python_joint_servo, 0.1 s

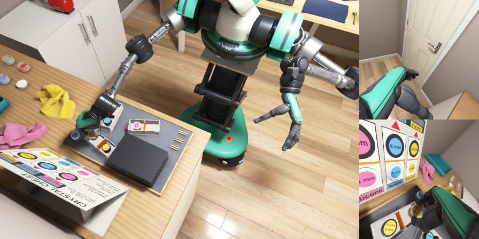R joints 80 26 -54 51 23 -93 78, 690 -349 89, 1 -1 -100, 41 -91 1, 19, tips 15 23 124, 15 69 125, 6 44 63, -10 42 57, -22 41 52. L joints 70 74 -36 133 53 -97 134, 499 280 294, 66 -37 -65, -36 -92 17, 96, tips 15 12 123, 21 -106 124, 4 -106 125, -13 -107 122, -28 -104 102. Torso joints 238. Base. Camera 960 190 976, -47 -24 -85, -45 89 0
right.servo_j([1.399, 0.454, -0.948, 0.881, 0.394, -1.631, 1.365])
right.gripper.move(0.019)
right.move_thumb(0.015, 0.023, 0.124)
right.move_index(0.015, 0.069, 0.125)
right.move_middle(0.006, 0.044, 0.063)
right.move_ring(-0.010, 0.042, 0.057)
right.move_little(-0.022, 0.041, 0.052)
left.servo_j([1.230, 1.283, -0.631, 2.321, 0.933, -1.686, 2.336])
left.gripper.move(0.096)
left.move_thumb(0.015, 0.012, 0.123)
left.move_index(0.021, -0.106, 0.124)
left.move_middle(0.004, -0.106, 0.125)
left.move_ring(-0.013, -0.107, 0.122)
left.move_little(-0.028, -0.104, 0.102)
torso.move(0.238)
base.move(0.000, 0.000, 0.000)

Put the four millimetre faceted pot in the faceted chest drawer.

right.servo_j([1.387, 0.438, -0.954, 0.848, 0.386, -1.611, 1.364])
right.gripper.move(0.003)
right.move_thumb(0.016, 0.032, 0.123)
right.move_index(0.016, 0.061, 0.124)
right.move_little(-0.021, 0.041, 0.052)
